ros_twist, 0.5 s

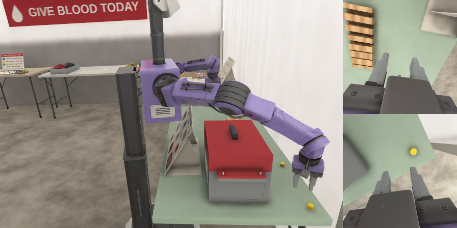R 549 -458 126, 7 14 -99, 86 -51 -1, 42. L 388 253 287, 0 0 -100, -98 18 0, 45. Base. Camera -1 -1137 724, 8 93 -36, 99 -10 -5

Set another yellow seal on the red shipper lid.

right_twist: {linear: {x: 0.072, y: 0.001, z: -0.107}, angular: {x: 0.05, y: -0.04, z: -0.22}}
right_gripper: {position: 0.042}
left_twist: {linear: {x: 0.047, y: 0.189, z: 0.046}, angular: {x: 0.00, y: 0.00, z: 0.00}}
left_gripper: {position: 0.045}
cmd_vel: {linear: {x: 0.000, y: 0.000}, angular: {z: 0.000}}
